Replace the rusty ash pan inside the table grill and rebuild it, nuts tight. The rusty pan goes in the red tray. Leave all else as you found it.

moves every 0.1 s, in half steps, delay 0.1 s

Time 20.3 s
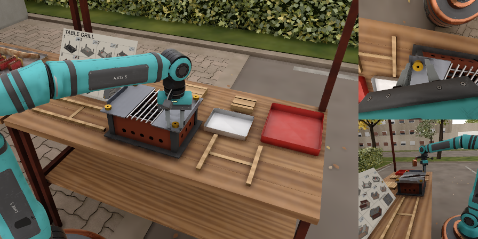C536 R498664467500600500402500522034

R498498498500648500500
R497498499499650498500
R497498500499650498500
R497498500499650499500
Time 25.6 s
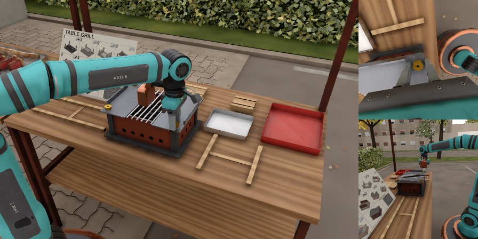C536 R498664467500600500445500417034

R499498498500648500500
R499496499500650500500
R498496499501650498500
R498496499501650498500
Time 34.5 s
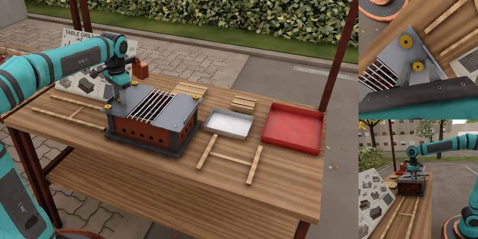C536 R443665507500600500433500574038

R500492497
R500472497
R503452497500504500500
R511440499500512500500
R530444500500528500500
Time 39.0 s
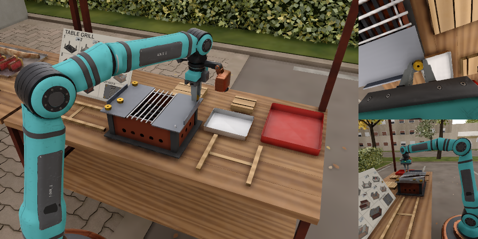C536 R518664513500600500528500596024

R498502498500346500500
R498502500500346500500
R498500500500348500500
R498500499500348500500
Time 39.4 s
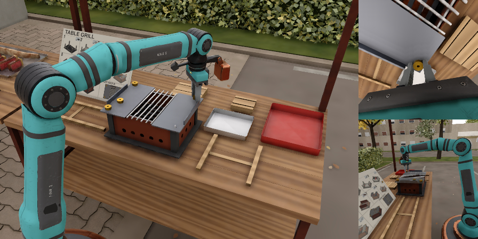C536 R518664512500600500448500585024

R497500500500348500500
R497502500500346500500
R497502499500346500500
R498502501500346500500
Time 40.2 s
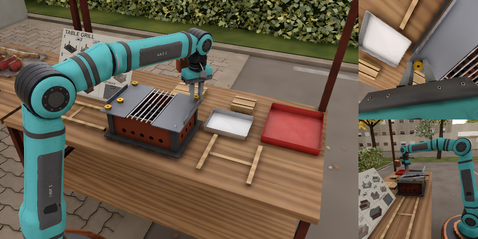C536 R518664512500600500420500440024

R497502500500348500500
R497502500500348500500
R496500500500346500500
R496500501500348500500
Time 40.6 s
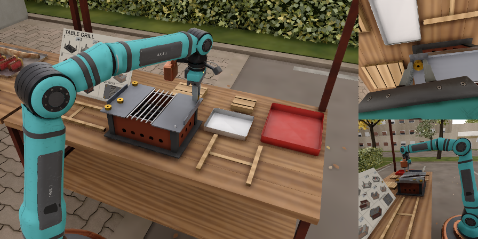C536 R518664513500600500490500401024

R496500500500380500500
R496502499500424500510
hold
hold
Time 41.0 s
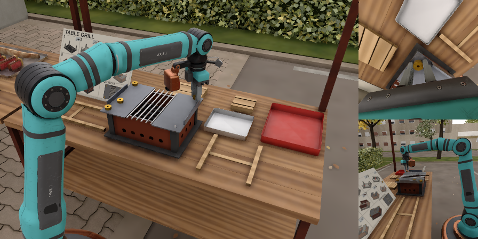C536 R518664513500600500549500413034

R498496499
R498496499500502500500
R498496499500532500500
R498498499500576500500
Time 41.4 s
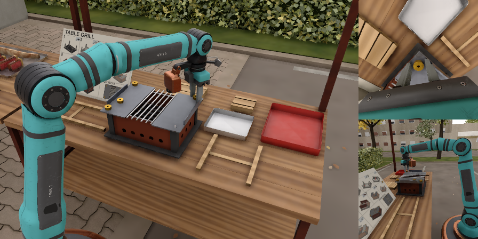C536 R518664513500600500551500414034

R498496499500618500500
R498498499500640500500
R498498500500648500500
R498498498500648500500
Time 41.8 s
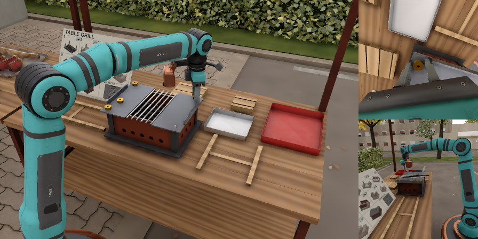C536 R518664513500600500494500400034

R498496498500648500500
R497496499500648500500
R499496498502650499500
R499498499501650499500
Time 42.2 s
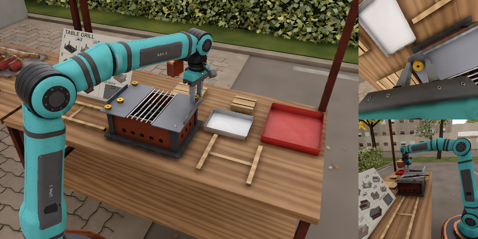C536 R518664513500600500423499436034

R498498499501650498500
R498498499500648500500
R498498500500648500500
R498498498500648500500
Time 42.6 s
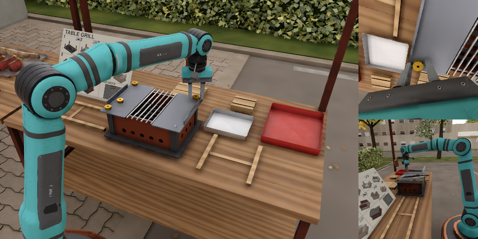C536 R518664513500600500401500512034

R498496498500648498500
R497496499499650498500
R497496500499650498500
R499498499500650500500
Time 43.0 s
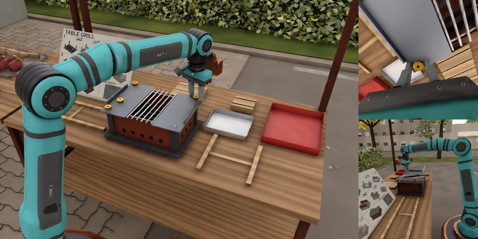C536 R518664513500600500441500581034

R498498499500648500500
R498498499500648500500
R498498500500648500500
R498498500500648500500
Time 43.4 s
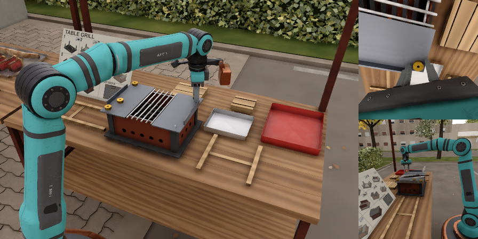C536 R518664513500600500518500598034

R498498499500648500500
R499498498500620500500
R499496498499578498466
hold
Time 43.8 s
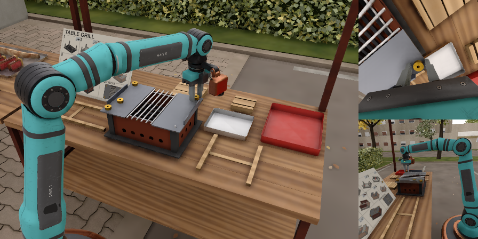C536 R518664513500600501581500559034

hold
hold
hold
hold
R498498499499454502500
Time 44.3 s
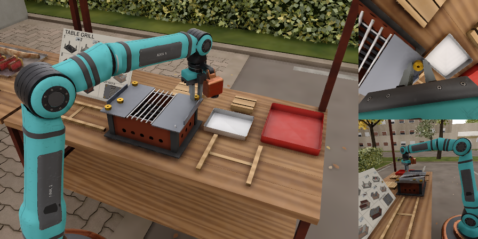C536 R518664513500600500586500551025

R498496499499408502500
R498496499499370502500
R497498500500356500500
R497498500500354500500
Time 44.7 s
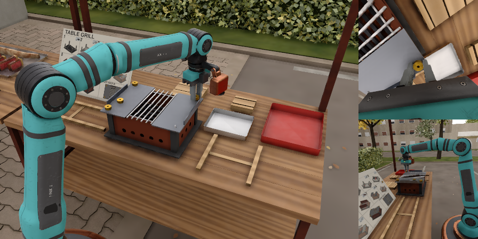C536 R518664513500600500554500584025

R497498499500352500500
R498498499500352500500
R498496500500350500500
R498498500500350500500
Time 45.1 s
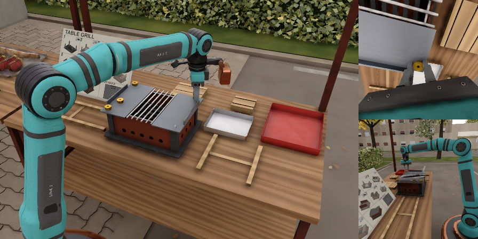C536 R518664512500600500476500597025

R498498499500350500500
R497498501500350500500
R497498500500352500500
R497498500500352500500
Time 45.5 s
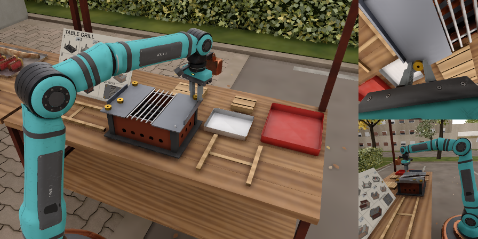C536 R518664512500600500413500549025

R497496499500352500500
R498496500500350500500
R498496500500350500500
R498496500500350500500
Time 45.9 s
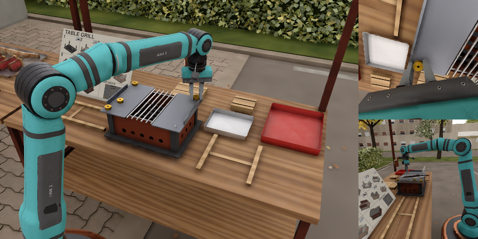C536 R518664512500600500405500470025

R497496501500352500500
R497498500500352500500
R497498500500352500500
R497496499500350500500
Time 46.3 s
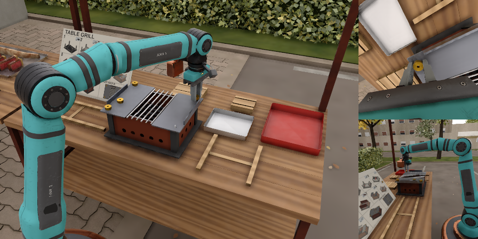C536 R518664512500600500456500410025

R496496499500350500500
R496496501500356500500
R496496500500392500500
R496498499500436500510
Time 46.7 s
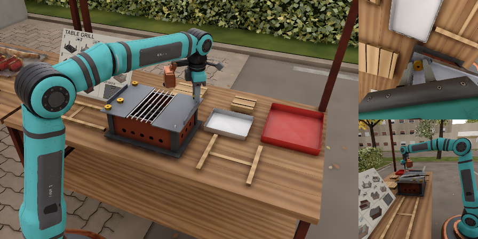C536 R518664513500600500535500406025

hold
R498498499500498500500
R498498499500540500500
R498496499500586500500
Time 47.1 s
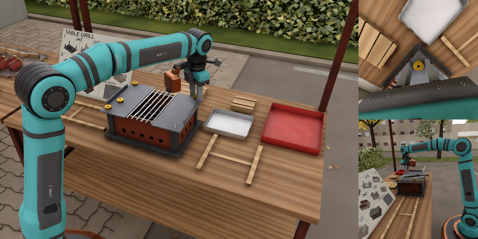C536 R518664513500600500551500414035

R498496499500624500500
R498496499500642500500
R498498500500648500500
R498498498500648500500
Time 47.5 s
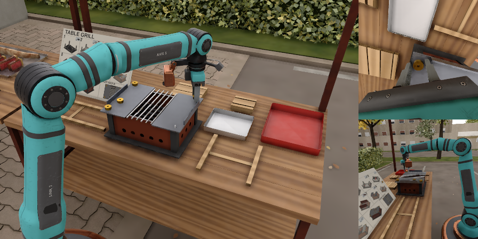C536 R518664513500600500490500401035

R498498498500650500500
R499498498500648500500
R499498498502650499500
R499498499501648499500
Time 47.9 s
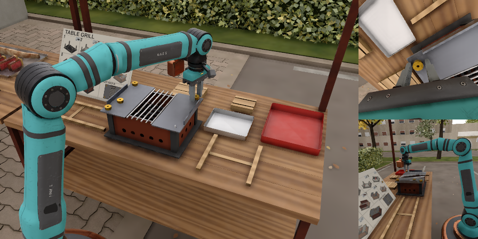C536 R518664513500600499421499439035

R498496499501650498500
R498496499500648500500
R498498500500650500500
R498498500500648500500
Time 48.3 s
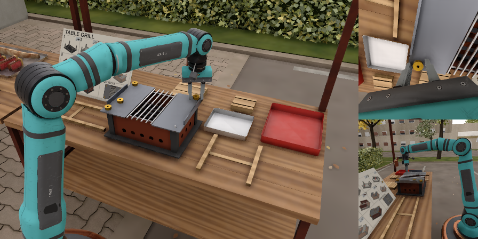C536 R518664513500600500401500516035

R498498499499650498500
R497496499499648498500
R499496498499648498500
R498496499501648498500
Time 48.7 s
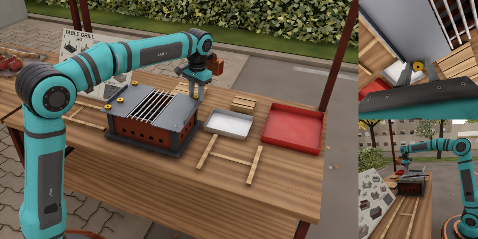C536 R518664513500600500444500583035

R498498499501650498500
R498498499500650500500
R498498500500650500500
R498498500500648500500
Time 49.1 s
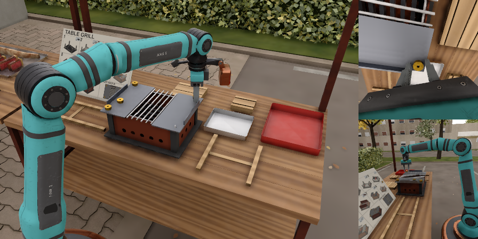C536 R518664513500600500522500597035

R497498499500646500500
R497496499500612500500
R499498499500568500466
R498498499
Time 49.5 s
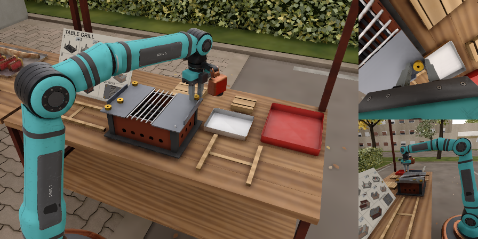C536 R518664513500600501582500557035

hold
hold
R498498499499496502500
R498498499499464502500
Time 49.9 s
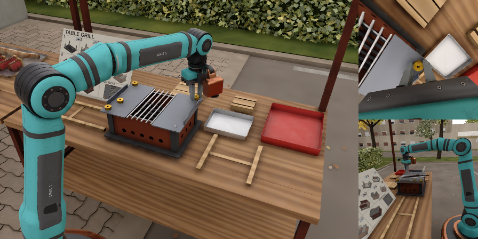C536 R518664513500600501586500551025

R498498499500418500500
R498498499500380500500
R498498499500360500500
R499498498500354500500
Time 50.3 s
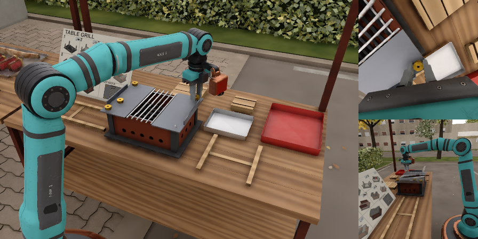C536 R518664513500600500557500582025

R497498499500352500500
R497498499500350500500
R498498500500350500500
R498498500500350500500
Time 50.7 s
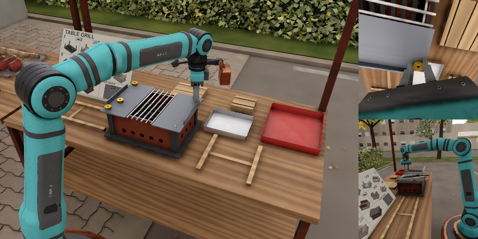C536 R518664512500600500480500598025

R498498499500352500500
R498498499501352498500
R497498500501352498500
R498498501500350500500
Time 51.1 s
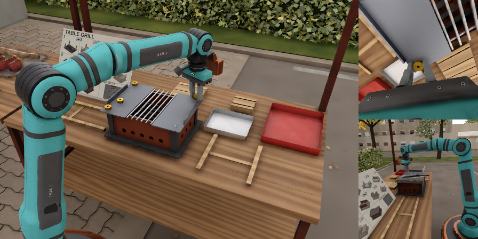C536 R518664512500600500415500553025

R498498501500350500500
R498498500500350500500
R498498500500352500500
R498498502500352500500
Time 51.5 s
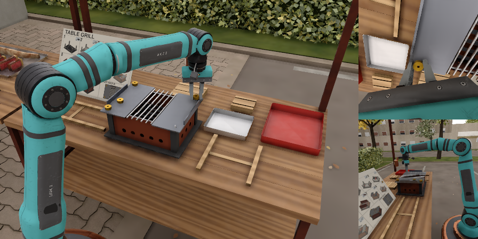C536 R518664512500600500404500474025

R497498501500352500500
R497498501500350500500
R496498501500350500500
R496498501500350500500
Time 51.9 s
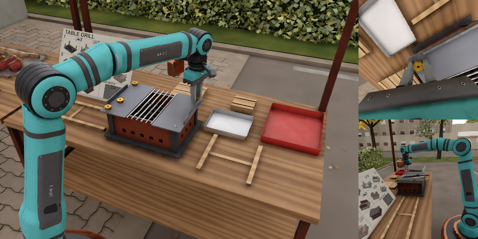C536 R518664512500600500453500412025

R496498500500352500500
R496498501500352502500
R496498500500384500500
R496498499500428500510
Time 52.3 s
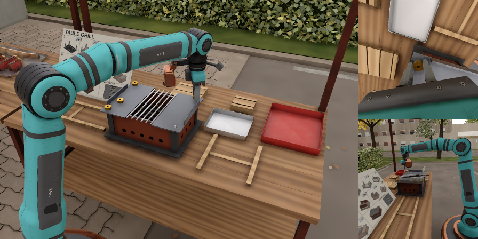C536 R518664513500600500532500405025

R496498498500468500509
hold
hold
hold
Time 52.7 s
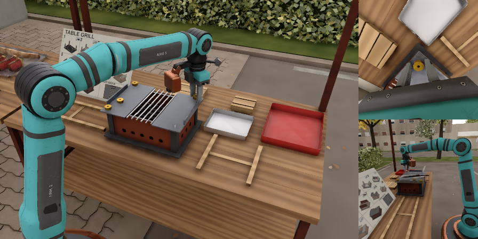C536 R518664513500600500552500414034

hold
R498496499500546500500
R498496499500592500500
R498498499500630500500
R498498499500644500500
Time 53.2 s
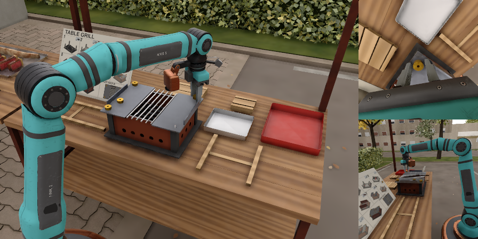C536 R518664513500600500527500404034

R498498500500648500500
R498498500502648500500
R498498498502650500500
R497498499502650499500
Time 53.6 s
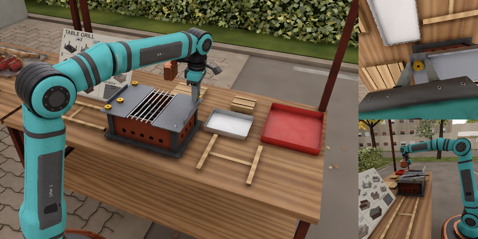C536 R518664513500600500450500414034

R499496498500650500500
R499496499500648500500
R498496499500648500500
R498498499501648498500
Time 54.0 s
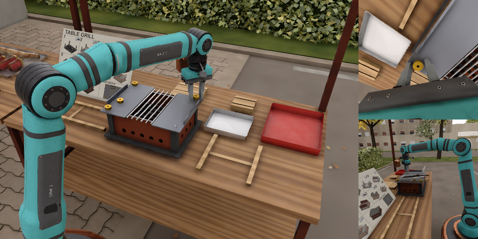C536 R518664513500600500402500478034

R498498500500648498500
R498498498500650498500
R498498499500650500500
R497496499500650500500
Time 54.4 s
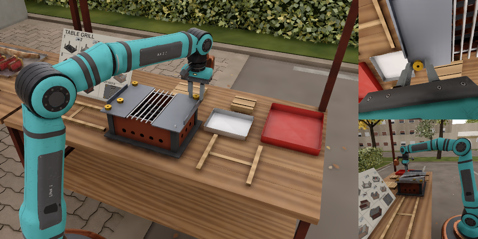C536 R518664513500600500417500556034

R497496500500648500500
R498496499500648500500
R498498499500648500500
R498498499500650500500
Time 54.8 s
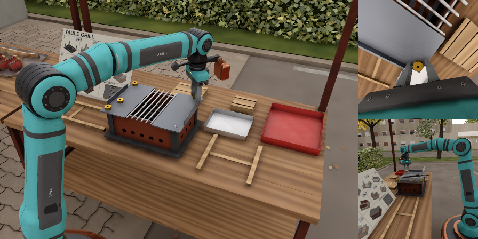C536 R518664513499600500484500599034

R498498500498650500500
R498498498498648500500
R497498499497644499500
R499498498499608498500
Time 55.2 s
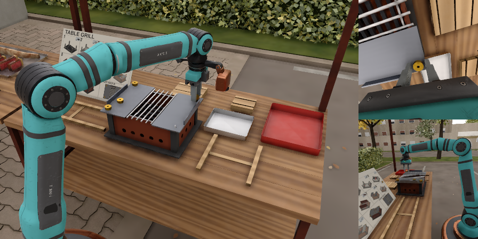C536 R518664513499600500561500579034

R499496499500564500466
hold
hold
hold
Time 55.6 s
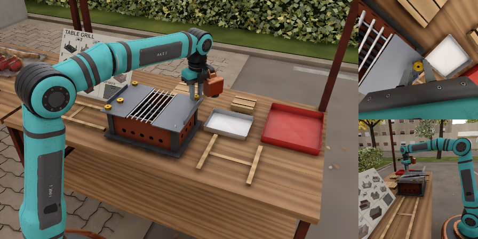C536 R518664513500600500586500551025

R498498499500494500500
R498498499500458500500
R498496499500414500500
R498496499500376500500
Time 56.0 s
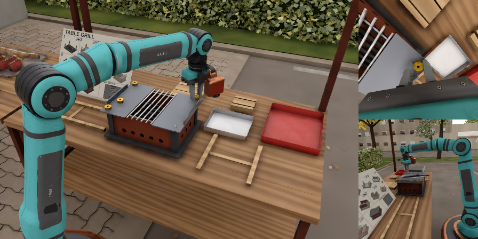C536 R518664513500600500576500565025

R498496499500360500500
R497496500500354500500
R497496499500352500500
R498496499500350500500
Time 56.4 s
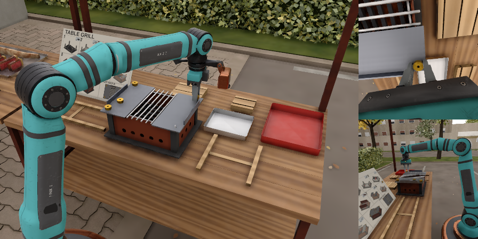C536 R518664513500600500508500600025

R498496500500350500500
R498496500500352500500
R498496499500352500500
R498496499500352500500
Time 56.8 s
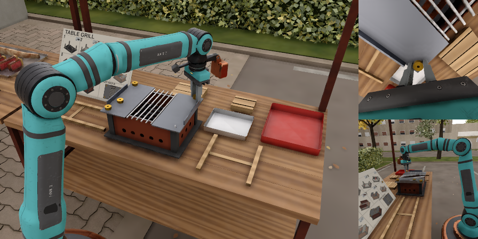C536 R518664512500600500433500574025

R497496500500350500500
R497496500500350500500
R498496501500350500500
R498496500500352500500
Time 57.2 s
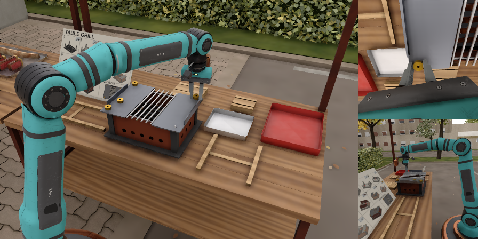C536 R518664512500600500400500502025

R498496500500352500500
R498496500500352500500
R497496501500350500500
R497496501500350500500
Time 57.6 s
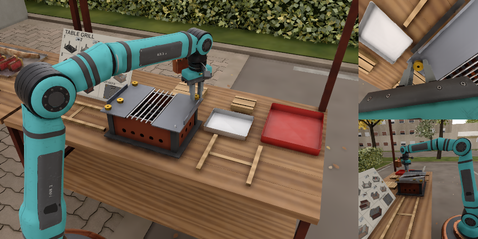C536 R518664512500600500430500429025

R497496500500350500500
R496496500500352500500
R496496500500352500500
R496496501500354500500
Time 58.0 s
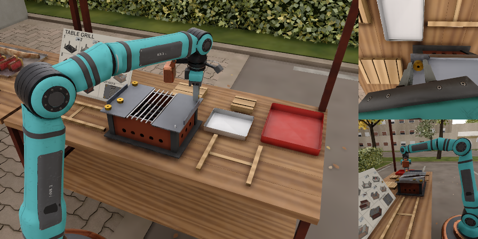C536 R518664513500600500504500400025

R496492500500386500500
R496486499
R496486498500472500500
hold
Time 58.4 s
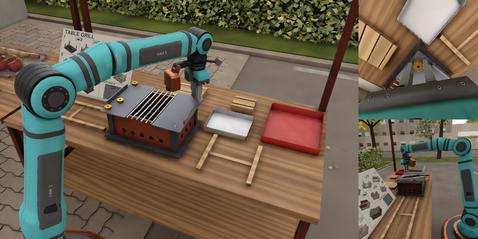C536 R518663513500600500551500414025

hold
hold
hold
R497486498500504500500
R491474495500510500500
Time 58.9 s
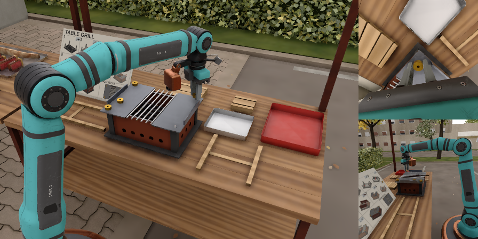C536 R518662513500600500551500414025

R478464489500528500500
R464464482500546500500
R459470478500554500500
R461478480500550500500
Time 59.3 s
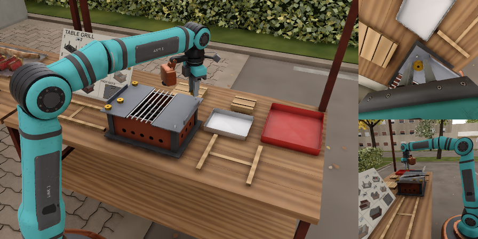C536 R514657510500600500533500406025

R475486487500534500500
hold
R495496497
hold
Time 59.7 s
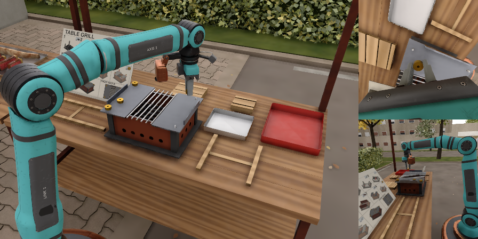C536 R511656509500600500519500402025

hold
R481496502500514500500
R458498508500530500500
R419498520500560500500
R385496529500584500500
